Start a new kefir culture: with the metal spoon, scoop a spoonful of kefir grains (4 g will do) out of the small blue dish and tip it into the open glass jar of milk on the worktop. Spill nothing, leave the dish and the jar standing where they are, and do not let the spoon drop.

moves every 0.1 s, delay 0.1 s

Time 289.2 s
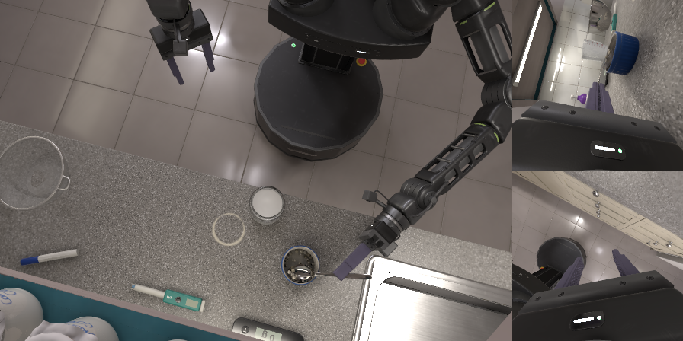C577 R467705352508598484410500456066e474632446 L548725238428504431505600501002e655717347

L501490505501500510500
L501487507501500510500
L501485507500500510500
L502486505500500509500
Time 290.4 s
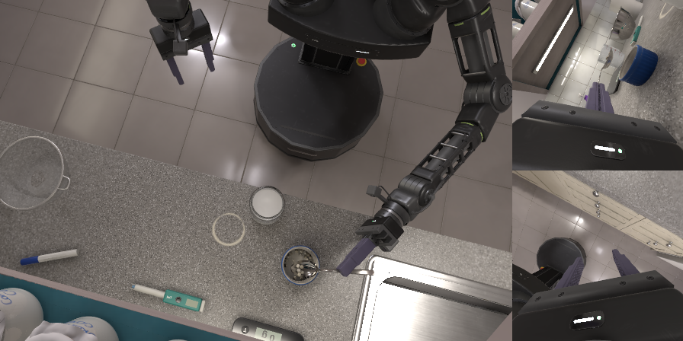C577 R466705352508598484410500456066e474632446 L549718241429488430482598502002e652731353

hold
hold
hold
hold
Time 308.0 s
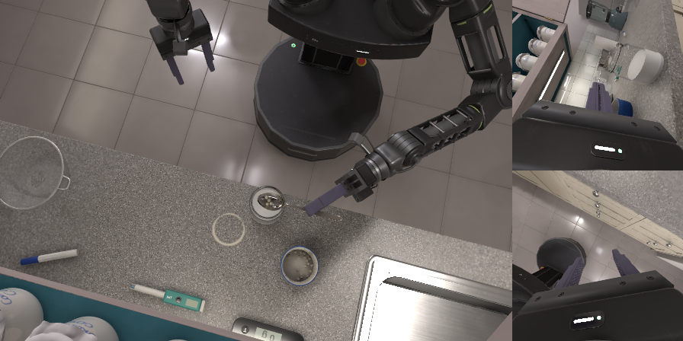C577 R466705352508598484410500456066e474632446 L530710273416496445494600502002e656730355

hold
hold
L501493501498500492500
L501487501496500484500
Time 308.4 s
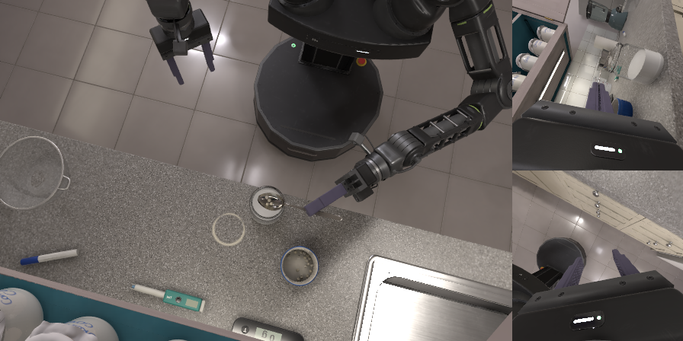C577 R466705352508598484410500456066e474632446 L530709273416500445499600501002e657727354

L501485501495500482500
L500486501495500482500
L498487501495500482500
L497487502496500482500
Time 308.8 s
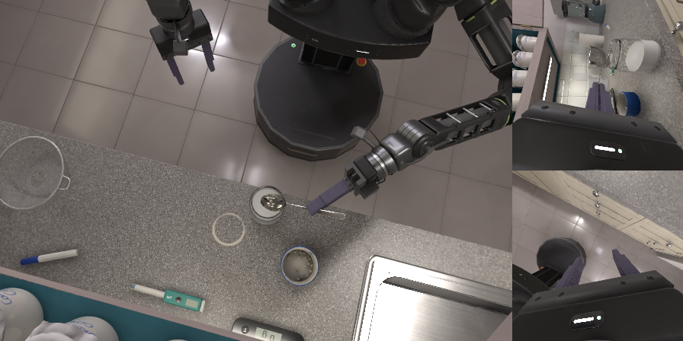C577 R467705352508598484410500456066e474632446 L530703273418517445524597494002e660709348

L496487502496500482500
L494488503495500482500e486449494
L491489503495500482500e481455495
L490488503496500482500e478459496
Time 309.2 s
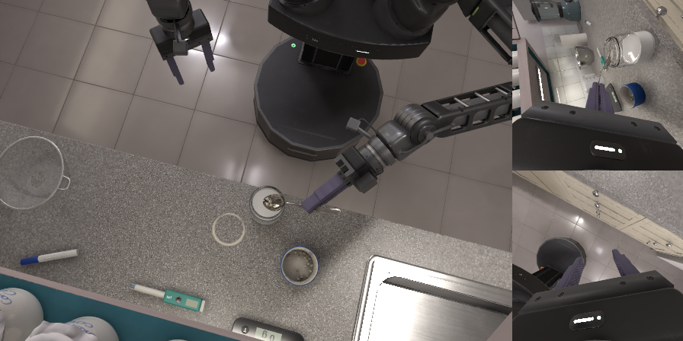C577 R466705352508598484410500456066e474632446 L527699274426535443550586488002e657684345

L489487504496500482500
L489488504496500482500
L488488505495500483500
L488490505495500483500
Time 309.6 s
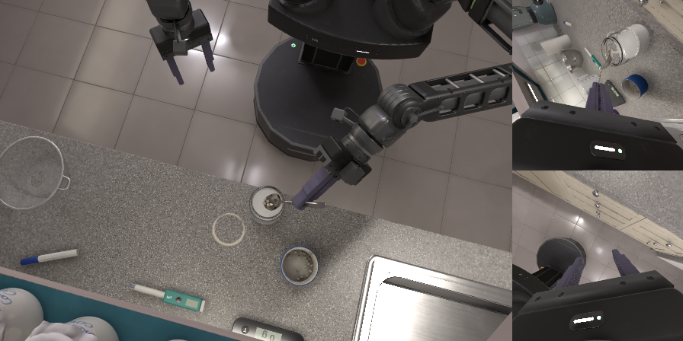C577 R466705352508598484410500456066e474631446 L522693275437550440571568483002e646667343

L488491504496500483500e467483498
L489493504497500485500
L494496503498500492500
hold
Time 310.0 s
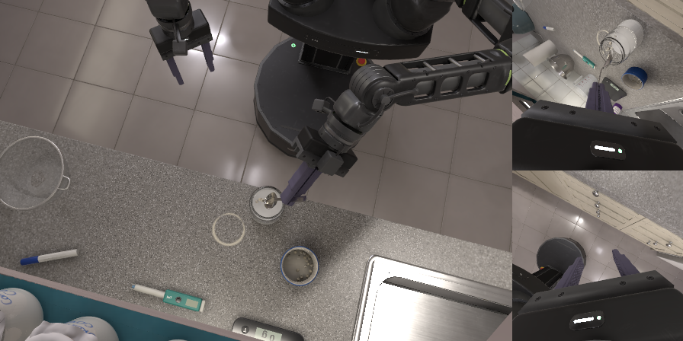C577 R466705352508598484410500456066e474632446 L516690277451560437585548479002e631657343

hold
hold
hold
hold
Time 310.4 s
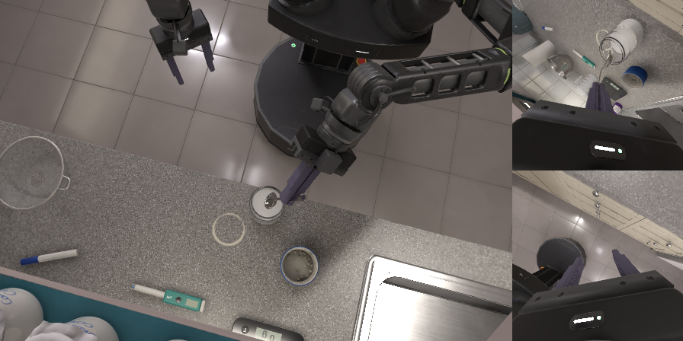C577 R466705352508598484410500456066e474632446 L516690276451560437585548479002e631657343

hold
hold
hold
hold
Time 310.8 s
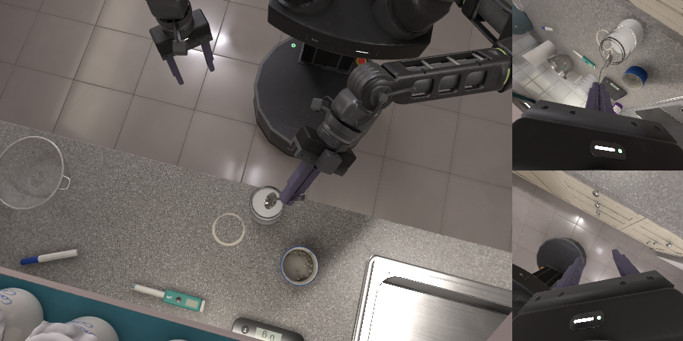C577 R466705352508598484410500456066e474632446 L516690276450560437585548479002e631657343

L504492501502493503500
L508486501504486506500
L511485500505481509500
L512489496507478511500e492494502
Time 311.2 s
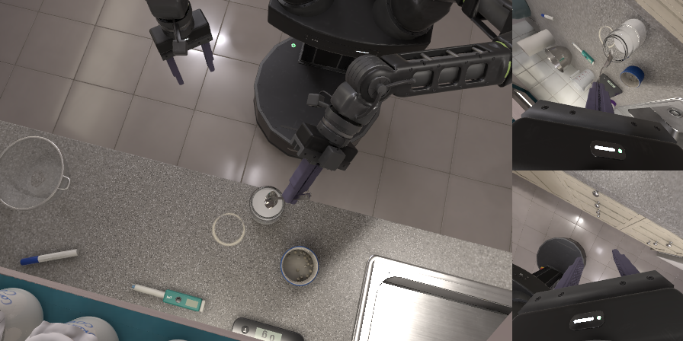C577 R466705352508598484410500456066e474632446 L519686276457560432583556497002e630654345

L512494493508478511500e490499499
L512499491507478511500
L512503490507478512500e489493502
L511505491507478513500e489491504
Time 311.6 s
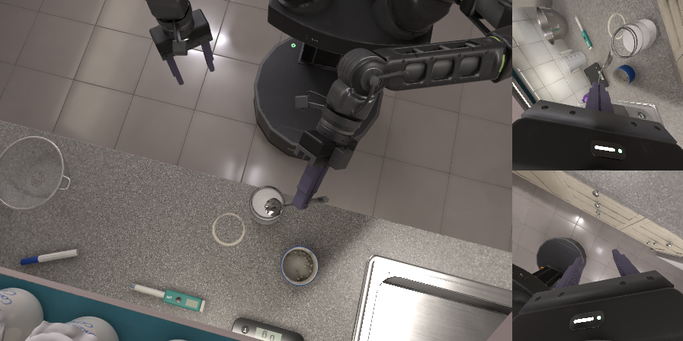C577 R466705352508598484410500456066e474632446 L524686272471562427567568531002e625652345

L510506493508479513500e488491505
L509507494508479513500e488489507
L509508495508479514500e488491505
L508510496508479515500e490494504
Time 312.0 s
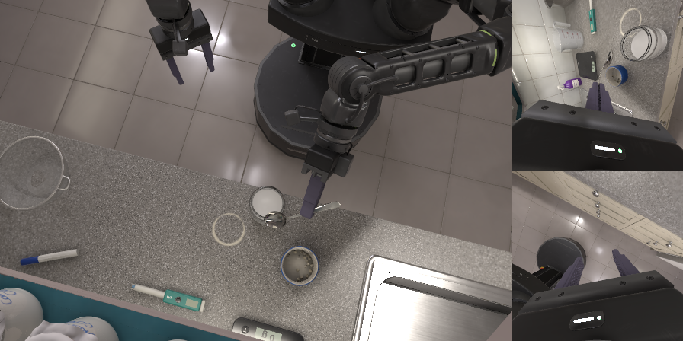C577 R466705352508598484410500456066e474632446 L527689269481565426541573554002e621649347

L507512497507480515500e491496503
L506512498507481515500
L505512499507481517500
L504514499507481517500
